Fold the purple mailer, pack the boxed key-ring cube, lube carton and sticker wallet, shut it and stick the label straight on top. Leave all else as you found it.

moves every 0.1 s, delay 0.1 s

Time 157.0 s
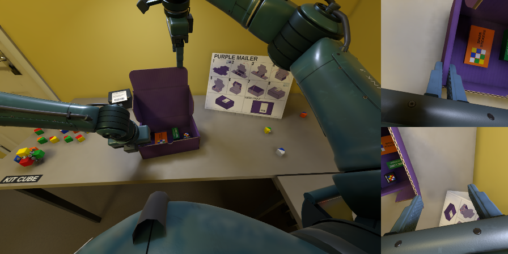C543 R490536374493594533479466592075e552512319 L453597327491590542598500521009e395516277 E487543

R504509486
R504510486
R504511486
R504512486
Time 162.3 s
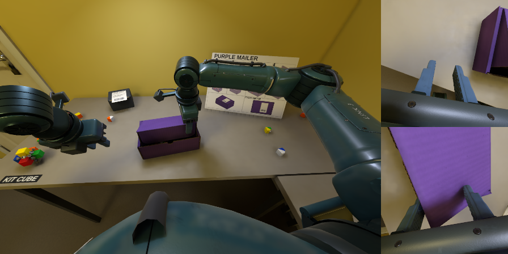C543 R497587340497599516478484596068e573537322 L430580313491591541598500522030e375514248 E487543

R502509492490500498500
R502511492490500497500
R502512492492500497500
R502511495495500498500
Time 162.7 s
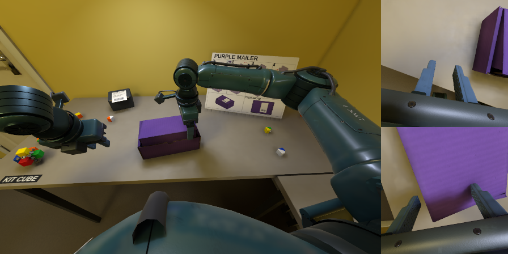C543 R498590337500600503478497598084e572540323 L430580313491591541598500522030e376514248 E487543

R501510497
R501510499499500500500
R501510499e500502500
Re500499500
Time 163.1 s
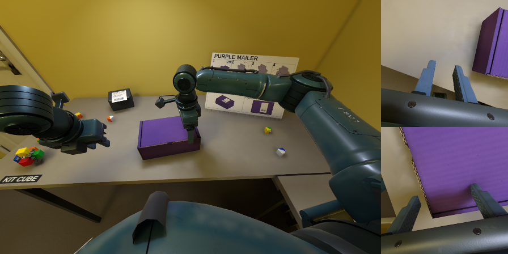C543 R498593336500600501478499598084e572541323 L430580313491591541598500522030e375514248 E487543

R501506500
hold
hold
R501504499 L500499501
R501499499e499496500 L500494501e500493500
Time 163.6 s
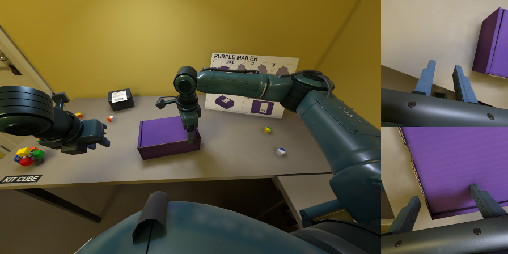C543 R498593336500600502478498598084e572540323 L430580313491591541598500522030e375514248 E487543

R501491500e498488500 L500486501e500485500
R500481500e498481500 L500479500e500478500
R500474500e499476500 L500474499e500476499
R500472500e499475500 L500473500e500476499
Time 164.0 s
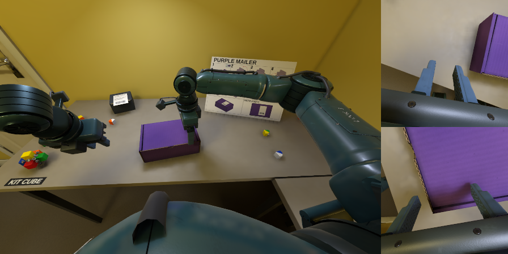C543 R498594336500600500478500598084e572541323 L430579313491591541598500522030e376514248 E487543

R500474500e500476500 L500474500e500477499
R500477500e500477500 L500477500e500478500
R500479500e500478500 L500479500e500478500
R500479500e500479500 L500480500e500479501
